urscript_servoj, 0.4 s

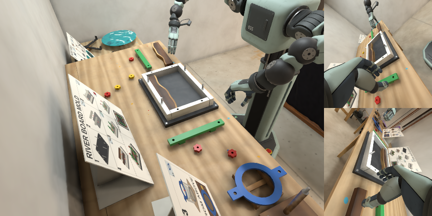R joints 160 74 9 122 30 -15 -110, 425 -284 108, 17 0 -99, 47 88 8, 73, tips 12 -3 104, 18 82 106, 4 82 105, -11 82 102. L joints 150 69 31 111 46 -35 -110, 427 288 168, 0 -1 -100, -35 94 -1, 26, tips 13 -20 105, 18 -58 106, 4 -58 106, -11 -59 102. Torso joints 744. Base. Camera 856 707 681, -23 -69 -69, -92 38 -7
servoj([2.7848, 1.2985, 0.1598, 2.1216, 0.5256, -0.2611, -1.9199]) # right
rq_move(25) # right
set_thumb([0.012, -0.003, 0.104]) # right
set_index([0.018, 0.082, 0.106]) # right
set_middle([0.004, 0.082, 0.105]) # right
set_ring([-0.011, 0.082, 0.102]) # right
servoj([2.6182, 1.2021, 0.5434, 1.9344, 0.7996, -0.6129, -1.9161]) # left
rq_move(174) # left
set_thumb([0.013, -0.020, 0.105]) # left
set_index([0.018, -0.058, 0.106]) # left
set_middle([0.004, -0.058, 0.106]) # left
set_ring([-0.011, -0.059, 0.102]) # left
set_torso([0.744])
set_base([0.000, 0.000, 0.0000])

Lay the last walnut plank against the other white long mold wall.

servoj([2.8441, 1.5445, 0.2595, 2.0676, 0.7952, -0.1196, -1.8325]) # right
rq_move(26) # right
set_thumb([0.012, -0.003, 0.105]) # right
set_middle([0.003, 0.083, 0.105]) # right
servoj([2.6170, 1.2015, 0.5432, 1.9339, 0.7987, -0.6124, -1.9164]) # left
rq_move(175) # left
set_base([0.000, 0.000, 0.0001])
